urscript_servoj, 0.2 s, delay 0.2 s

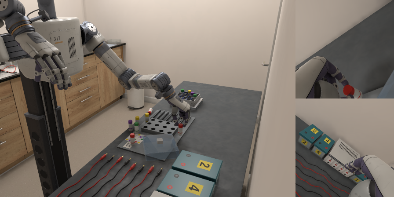R joints 101 87 -72 123 -95 85 -144, 444 -375 422, 0 0 -100, 100 0 0, 96, tips 15 -12 123, 21 106 124, 4 106 125, -13 107 122, -28 104 102. L joints 38 13 -35 80 7 -77 41, 663 131 85, 0 0 -100, -99 -16 0, 8, tips 15 -31 125, 15 -64 126, 6 -43 74, -10 -40 66, -21 -39 59. Torso joints 826. Base. Camera 985 -832 632, -42 82 -38, 89 45 -1
servoj([1.7712, 1.5116, -1.2490, 2.1466, -1.6594, 1.4816, -2.5068]) # right
rq_move(0) # right
set_thumb([0.015, -0.012, 0.123]) # right
set_index([0.021, 0.106, 0.124]) # right
set_middle([0.004, 0.106, 0.125]) # right
set_ring([-0.013, 0.107, 0.122]) # right
set_little([-0.028, 0.104, 0.102]) # right
servoj([0.6618, 0.2226, -0.6168, 1.4012, 0.1180, -1.3511, 0.7203]) # left
rq_move(234) # left
set_thumb([0.015, -0.031, 0.125]) # left
set_index([0.015, -0.064, 0.126]) # left
set_middle([0.006, -0.043, 0.074]) # left
set_ring([-0.010, -0.040, 0.066]) # left
set_little([-0.021, -0.039, 0.059]) # left
set_torso([0.826])
set_base([0.000, 0.000, 0.0000])

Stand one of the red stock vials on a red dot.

servoj([1.7719, 1.5094, -1.2483, 2.1474, -1.6598, 1.4838, -2.5043]) # right
servoj([0.6839, 0.3431, -0.5129, 1.5576, 0.2358, -1.4776, 0.6228]) # left
rq_move(255) # left
set_thumb([0.016, -0.042, 0.120]) # left
set_index([0.017, -0.052, 0.122]) # left
set_middle([0.007, -0.043, 0.071]) # left
set_ring([-0.010, -0.040, 0.063]) # left
set_little([-0.021, -0.039, 0.057]) # left
set_base([0.000, 0.000, 0.0003])
